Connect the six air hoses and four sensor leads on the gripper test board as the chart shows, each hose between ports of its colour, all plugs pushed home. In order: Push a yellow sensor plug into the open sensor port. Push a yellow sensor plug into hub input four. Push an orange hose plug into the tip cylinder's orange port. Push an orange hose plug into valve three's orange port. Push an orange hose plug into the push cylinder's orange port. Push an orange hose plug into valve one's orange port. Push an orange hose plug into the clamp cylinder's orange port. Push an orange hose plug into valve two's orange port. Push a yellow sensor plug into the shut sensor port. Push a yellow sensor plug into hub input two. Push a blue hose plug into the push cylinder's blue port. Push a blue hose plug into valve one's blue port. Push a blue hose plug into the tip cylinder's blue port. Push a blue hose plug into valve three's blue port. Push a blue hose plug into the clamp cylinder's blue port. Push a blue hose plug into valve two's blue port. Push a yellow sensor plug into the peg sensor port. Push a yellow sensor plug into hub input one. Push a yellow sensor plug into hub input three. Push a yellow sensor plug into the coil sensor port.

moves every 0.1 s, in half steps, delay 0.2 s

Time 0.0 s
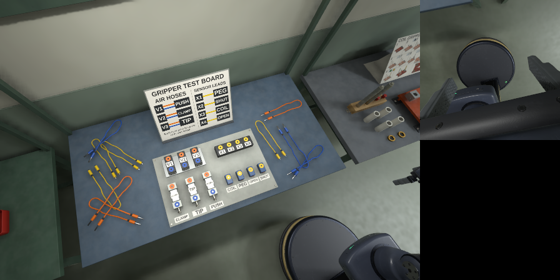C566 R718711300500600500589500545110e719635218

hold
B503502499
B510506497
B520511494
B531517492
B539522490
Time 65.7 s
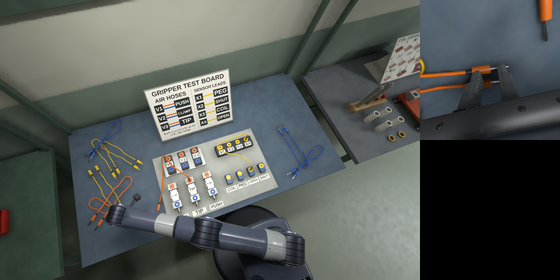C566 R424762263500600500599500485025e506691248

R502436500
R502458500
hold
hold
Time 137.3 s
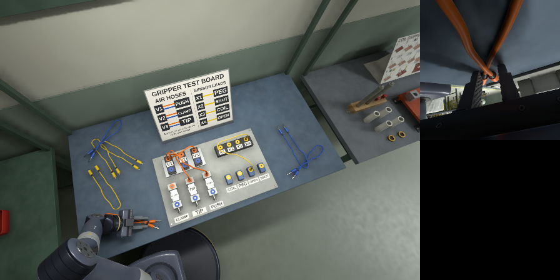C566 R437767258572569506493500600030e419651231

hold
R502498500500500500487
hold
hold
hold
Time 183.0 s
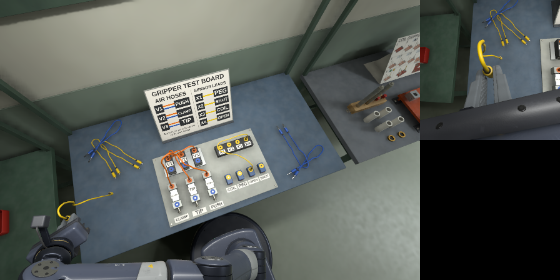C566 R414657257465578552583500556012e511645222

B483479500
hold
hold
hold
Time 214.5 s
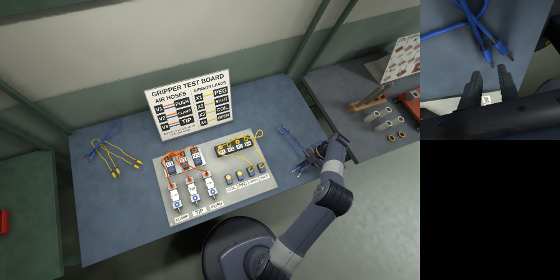C566 R629759324460588475552500415025e610673274

R504522501
R500516498
R500520500502500500474
R498520500
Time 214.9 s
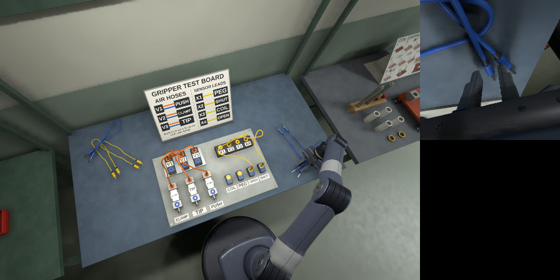C566 R631764325461588475553500415025e612677276

hold
hold
hold
hold
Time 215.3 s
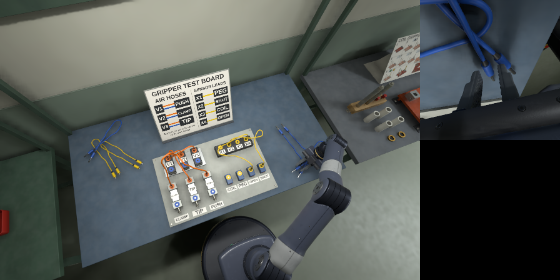C566 R631764325461588474553499415024e612677277

hold
hold
hold
hold
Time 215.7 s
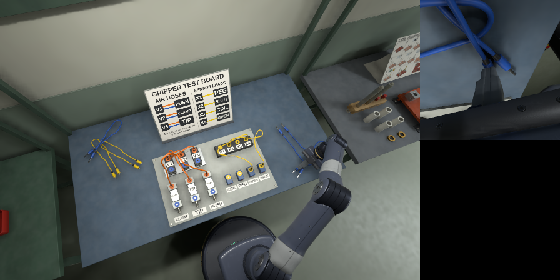C566 R631764325460588475553500415000e612677277

hold
hold
R500500500
hold
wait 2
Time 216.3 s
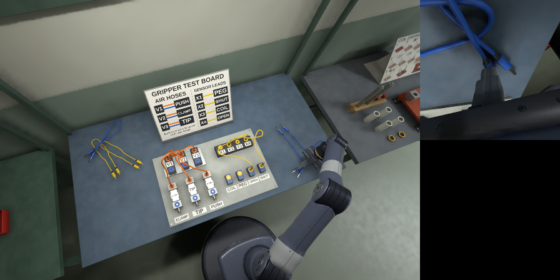C566 R631764325460588475553500415000e612677276

hold
R500498498
hold
hold
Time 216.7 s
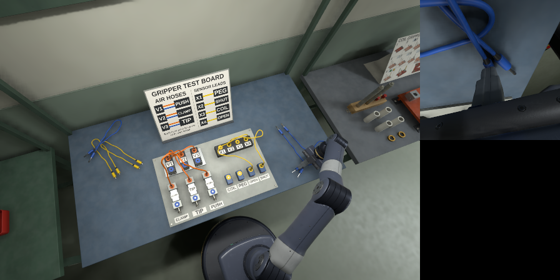C566 R631764325461589476553500415000e612677276

hold
R500500500500500500525
hold
hold
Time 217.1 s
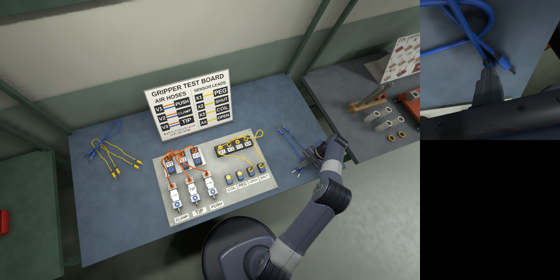C566 R631764325461589476553500415000e612677276

R498500498
hold
hold
hold
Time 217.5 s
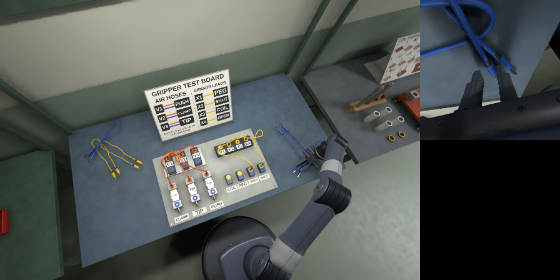C566 R631764325460589475553500415025e612677276

hold
hold
R502498500
R506494499
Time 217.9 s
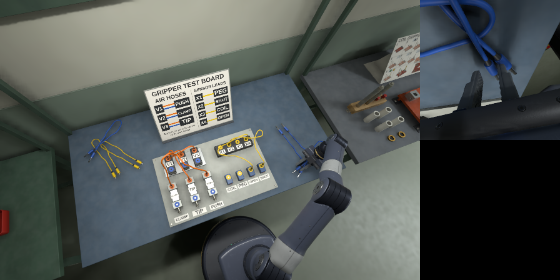C566 R631764325460589475553500415025e612677276

R510482503
R513468504498500500500
R509470505
R507480503
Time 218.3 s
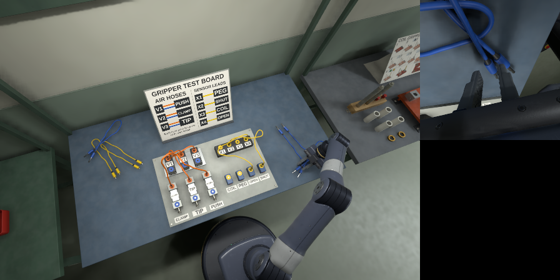C566 R633761326460588475553500415025e612677276

hold
R500496498
hold
hold
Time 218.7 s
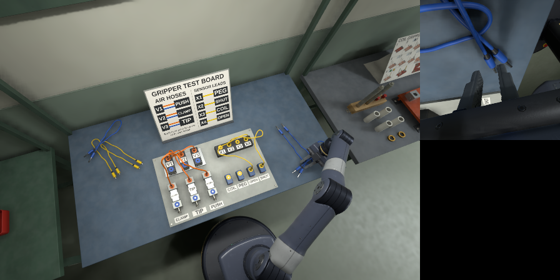C566 R634757327460588475553499415025e613678276

R491504495500498500495
R484510488500496502500
R477514483500494502500
R473516484500494500500
R471518484500494500500
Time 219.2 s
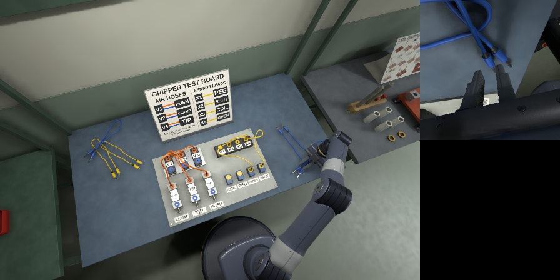C566 R632759325460588474555500416020e612677276

R475522483500494502500
R482524488
R489522493
R495516497
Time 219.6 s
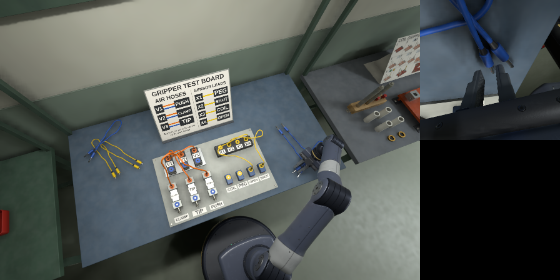C566 R626764322460587472559500419020e610674276

R500512498500500500512
R504506499
R510502501
R519502503
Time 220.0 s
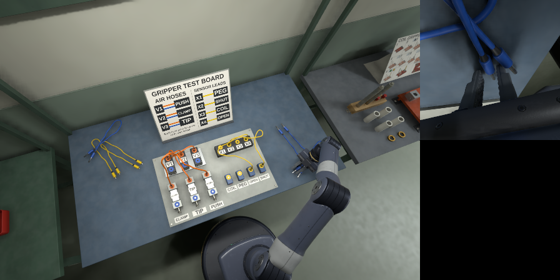C566 R625767322460587472559501419026e610675276

R526502511
R526502514502500498500
R525502517
R518502512502500498468
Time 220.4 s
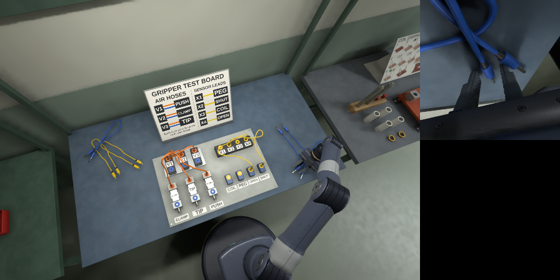C566 R629767323460587472558500419032e611678277

hold
hold
hold
hold
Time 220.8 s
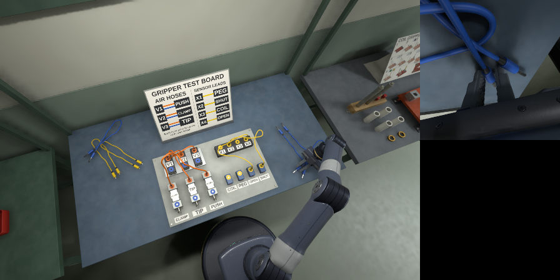C566 R632767325461588472558500419014e613680278

hold
R498502500
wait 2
R498478500
R498452500
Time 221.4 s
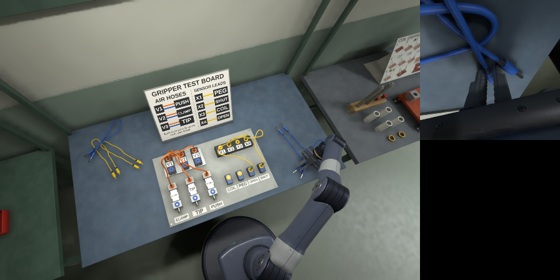C566 R632767325461588472558500419012e613680278

R496422499
R493400497
R483380492503500495500
R470372488505500493500
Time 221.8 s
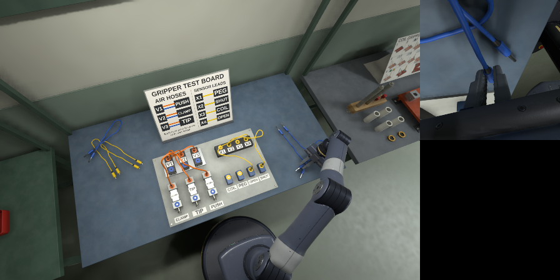C566 R631755325461588472558500419012e611676276

R459368484508500487500
R457372482512500482500
R453370480517500477500
R453372482520500473500
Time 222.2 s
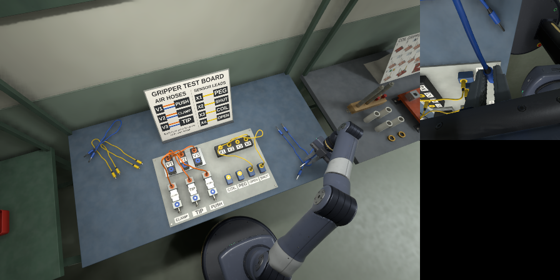C566 R625728322468592477558500419012e603661267

R453376482520500471500
R453376482520500471500
R449378481520500471500
R442380478520498473500
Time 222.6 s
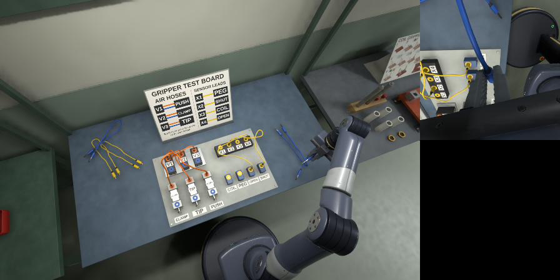C566 R614700318488599492558500419012e587645250

R434386475520490473500
R428396474520478473500
R419404473523462475500
R413414472525448478500
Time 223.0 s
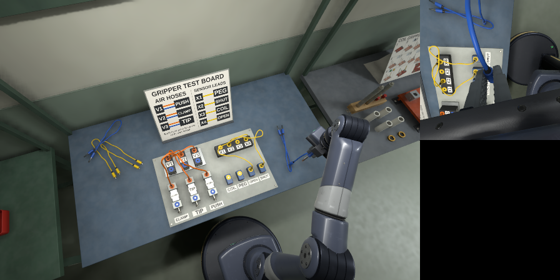C566 R601674313510599508563500422012e575638232

R402420467527442480500
R398430466530442484500
R390442465531442488500
R382452464531440490500
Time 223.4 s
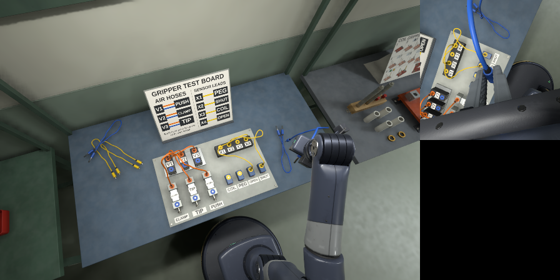C566 R581656306518593533587500451012e569635213

R378466463532440496500
R373478459534440499500
R369486458535440503500
R367492456533440505500
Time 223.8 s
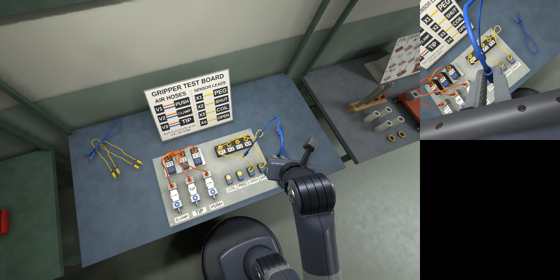C566 R555647298504580560600500494012e574637194

R366494454532440510500
R364494451530440512500
R361496447520438511500
R361500443509436509500
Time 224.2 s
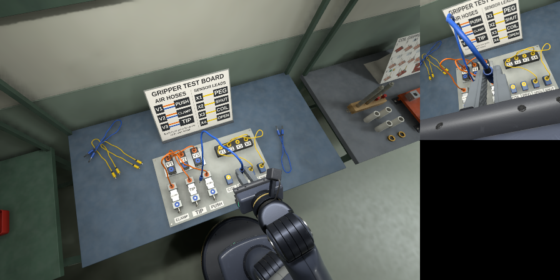C566 R527645288471562573593499537012e589642185

R358502441503434506500
R360506439498434502500
R360518439498434502500
R364532438498436502500
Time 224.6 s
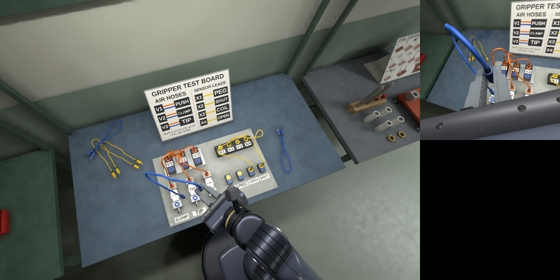C566 R497644275438556555565499576012e594641191

R372550439498436502500
R383564444498440502500
R390578449498448500500
R398590452498458500500
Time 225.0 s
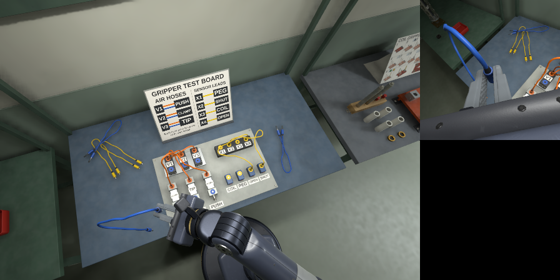C566 R469653261419556520523499597012e585637202

R407598459498470502500
R418608465498480500500
R449618479498490500500
R484626498
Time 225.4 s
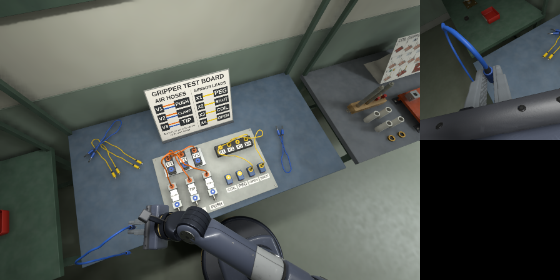C566 R447672251417556496495499600012e571635212

R538612527
R582588553
R608564566
R615554569
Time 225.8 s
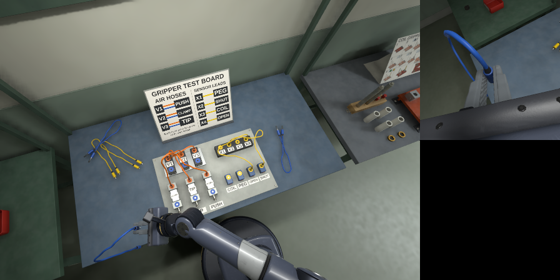C566 R447696252417555493492500600012e563635216

R614544567
R617544568
R615544569
R617544568
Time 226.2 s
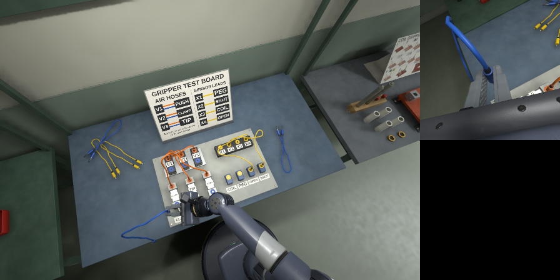C566 R472708267417555493492499600012e568635214

R614544567
R614550567
R606564564
R593576556
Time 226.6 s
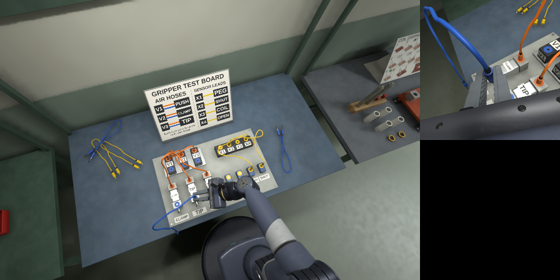C566 R497717282417555494492499600012e567636220

R559580534
R531580516
R511564505
R504542501
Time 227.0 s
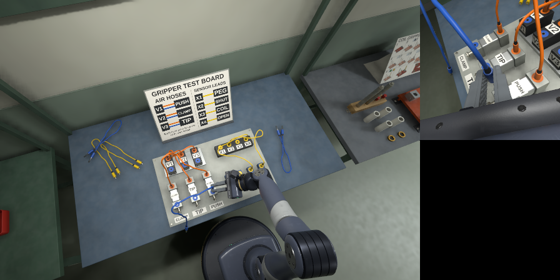C566 R513733291417555494492499600012e567639237

R502522498
hold
hold
R500498500
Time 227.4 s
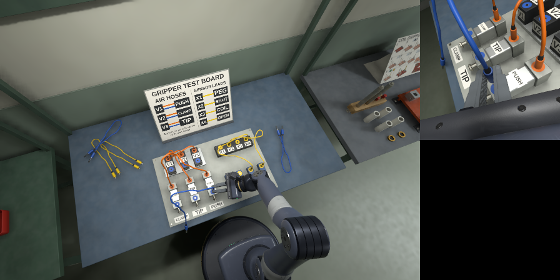C566 R514741292417556494492500600012e567642246

hold
hold
hold
R502500500
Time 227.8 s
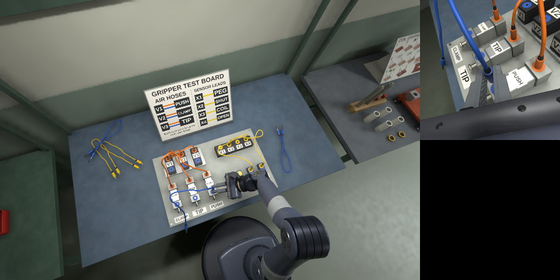C566 R513741292417556494492500600012e567642246

hold
R502498500
R502498500
hold
R500502500
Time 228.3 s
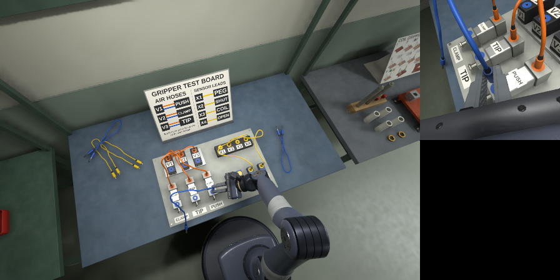C566 R514741292417556494492500600012e567642246

R500506498
R501508496
R501510496
R500510498
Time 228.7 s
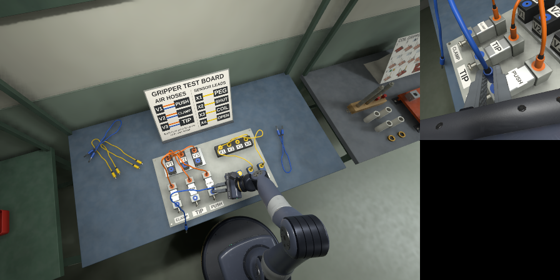C566 R514742292417556494492500600012e566642246

R500510500500500502500
R502510500
R502510500
R500510498
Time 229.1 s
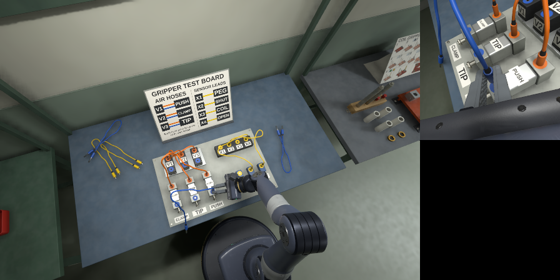C566 R514745292417555494492500600012e566643249

R502510500
hold
hold
hold
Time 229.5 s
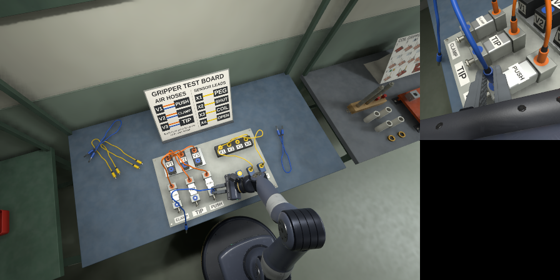C566 R514747292417555494492500600012e566644251

hold
R502506500
R502512500
R502516500
R502520500
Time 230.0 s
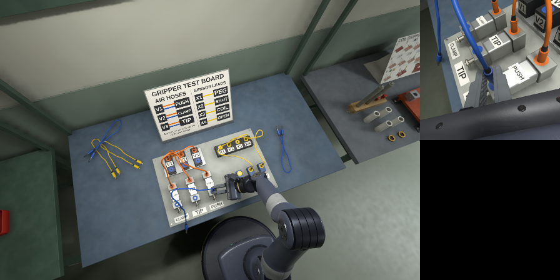C566 R514747292416555494492500600012e566644252

R502518500500500498500
R502522498
R500526498
R500524498
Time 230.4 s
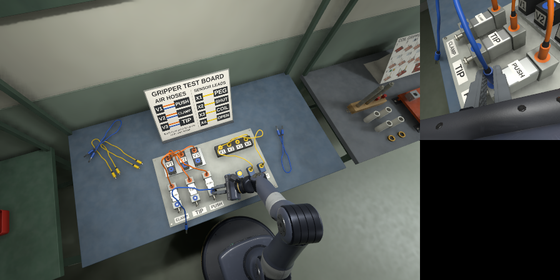C566 R514749292416554493492500600012e566645254

R502516498
hold
hold
hold
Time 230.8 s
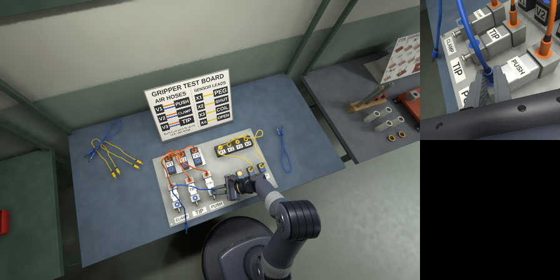C566 R514752292416554494492499600012e566647257

hold
R500508498
R500502498499500496512
hold
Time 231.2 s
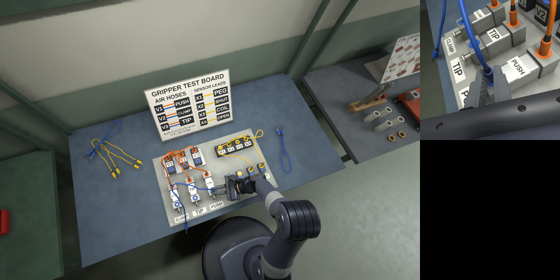C566 R514752292416553494492499600012e566647257

hold
hold
R502498500
hold
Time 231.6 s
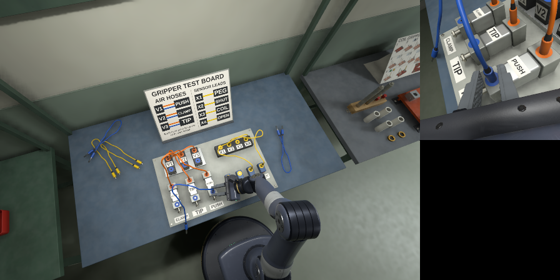C566 R514752292417555494492500600024e566646256

hold
hold
hold
R518488499
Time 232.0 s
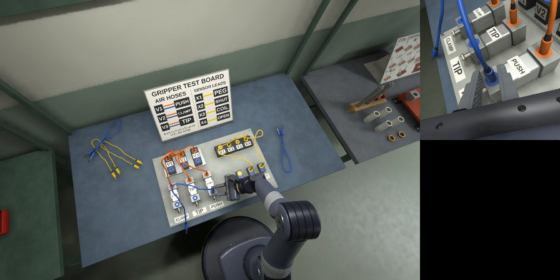C566 R514752292417555494492500600024e566646256

R535472501
R543446504500502498500
R539428505499504494500
R526432500501512480500
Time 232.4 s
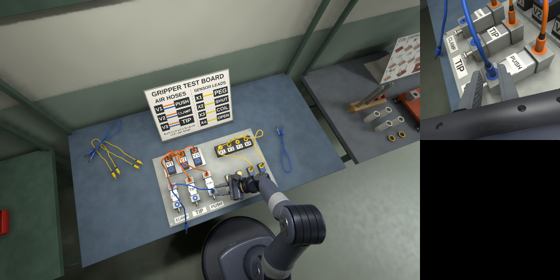C566 R519748292417555494492500600024e568645253

R514442496501522464500
R503460490498524460500
R498476486497524462500
R496486482495522466500
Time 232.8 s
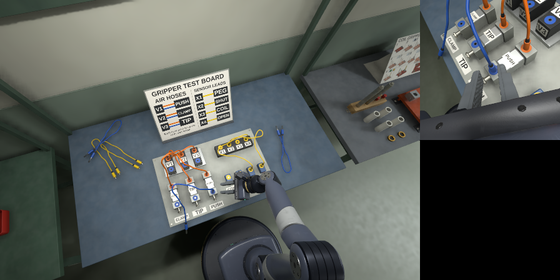C566 R523734292429570503504500600024e569637232

R493490479496522468500
R493494479494520471500
R493496479492518473500
R493498479492518473500
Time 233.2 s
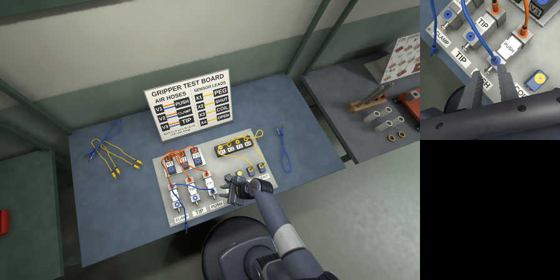C566 R522732287450586511521500598024e569635214

R493498477490520471500
R492498475488522469500
R492500473485522468500
R489502467483526466500
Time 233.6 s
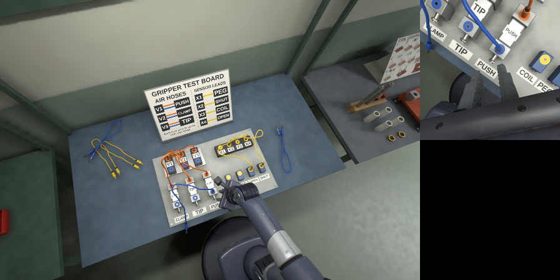C566 R521731283472595511535500594024e570635210

R486502462481530464500
R475502453484538476500
R462502449493546491500
R456502448498550498500
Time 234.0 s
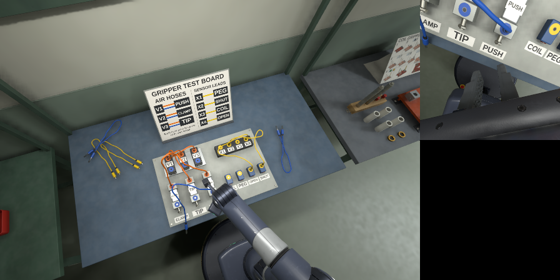C566 R518731275499600502554499584024e567635215

R453502450498550500500
R447504453498550500500
R444504457498550500500
R438506462496552501500
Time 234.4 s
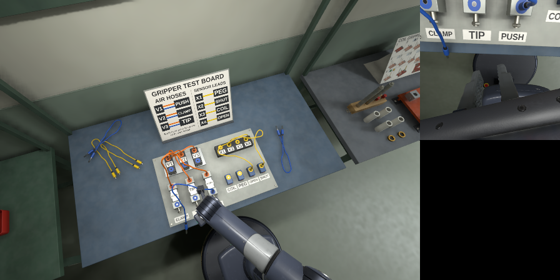C566 R508732264501600500581499558024e565635216

R432510465496554501500
R429524468498552500500
R431538469498546502500
R452552476498530502500
